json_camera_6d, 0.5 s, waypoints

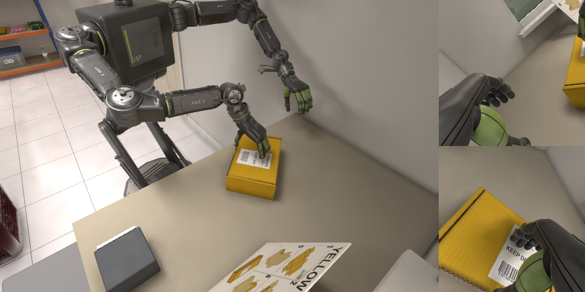R 108 5 829, -15 71 69, 95 30 -10, 79, tips 14 -1 124, 21 95 125, 4 91 126, -12 94 122, -27 96 107. L 302 -146 932, 14 93 34, -35 -27 90, 66, tips 15 -6 124, 21 -87 125, 4 -88 125, -13 -88 122, -27 -90 109. Base. Camera 1460, 0 -74 -67
{"right": {"position": [0.108, 0.005, 0.829], "rotation": [0.278, -0.640, 0.716, 0.949, 0.297, -0.103], "gripper": 0.079, "thumb": [0.014, -0.001, 0.124], "index": [0.021, 0.095, 0.125], "middle": [0.004, 0.091, 0.126], "ring": [-0.012, 0.094, 0.122], "little": [-0.027, 0.096, 0.107]}, "left": {"position": [0.302, -0.146, 0.932], "rotation": [-0.925, 0.247, -0.290, -0.353, -0.268, 0.896], "gripper": 0.066, "thumb": [0.015, -0.006, 0.124], "index": [0.021, -0.087, 0.125], "middle": [0.004, -0.088, 0.125], "ring": [-0.013, -0.088, 0.122], "little": [-0.027, -0.090, 0.109]}, "base": [0.000, 0.000, 0.000]}

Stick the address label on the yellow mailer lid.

{"right": {"position": [0.088, -0.004, 0.766], "rotation": [0.277, -0.644, 0.713, 0.955, 0.268, -0.129], "gripper": 0.079, "thumb": [0.014, -0.001, 0.124], "index": [0.021, 0.094, 0.125], "middle": [0.004, 0.093, 0.126], "ring": [-0.012, 0.094, 0.122], "little": [-0.027, 0.096, 0.107]}, "left": {"position": [0.302, -0.146, 0.932], "rotation": [-0.925, 0.247, -0.289, -0.352, -0.268, 0.897], "gripper": 0.066, "thumb": [0.015, -0.006, 0.124], "index": [0.021, -0.087, 0.125], "middle": [0.004, -0.088, 0.125], "ring": [-0.013, -0.088, 0.122], "little": [-0.027, -0.090, 0.109]}, "base": [0.000, 0.000, 0.000]}
